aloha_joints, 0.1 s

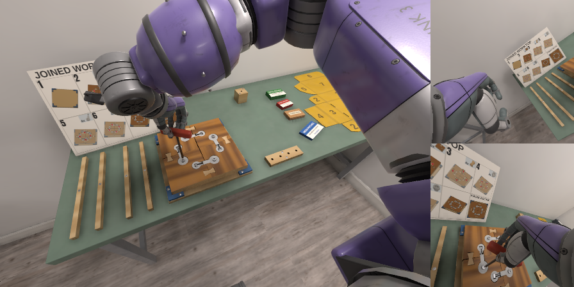R joints 130 17 -113 107 71 -90 127, 493 -39 181, 1 0 -100, 80 -59 0, 12, tips 12 31 124, 23 58 125, 4 58 125, -12 59 121. L joints 132 86 -68 110 91 -96 23, 397 401 408, 0 0 -100, -100 0 0, 12, tips 18 -28 106, 18 -66 108, 6 -43 74, -10 -40 65. Torso joints 469. Base. Head -22 49. Camera 141 -29 504, 61 -24 -76, -37 -93 0
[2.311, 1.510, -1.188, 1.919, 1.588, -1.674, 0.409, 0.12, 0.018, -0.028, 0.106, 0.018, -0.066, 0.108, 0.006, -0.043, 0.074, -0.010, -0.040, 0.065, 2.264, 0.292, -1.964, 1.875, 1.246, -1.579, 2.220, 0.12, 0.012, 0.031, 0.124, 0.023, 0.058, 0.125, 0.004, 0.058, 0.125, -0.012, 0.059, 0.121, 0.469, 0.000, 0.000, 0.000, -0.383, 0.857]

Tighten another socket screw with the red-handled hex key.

[2.310, 1.510, -1.188, 1.919, 1.588, -1.674, 0.409, 0.13, 0.018, -0.027, 0.107, 0.018, -0.065, 0.108, 0.006, -0.043, 0.074, -0.010, -0.040, 0.065, 2.277, 0.297, -1.951, 1.875, 1.261, -1.589, 2.207, 0.00, 0.018, 0.073, 0.103, 0.020, 0.039, 0.116, 0.005, 0.047, 0.119, -0.011, 0.050, 0.117, 0.469, 0.000, 0.000, 0.000, -0.381, 0.857]
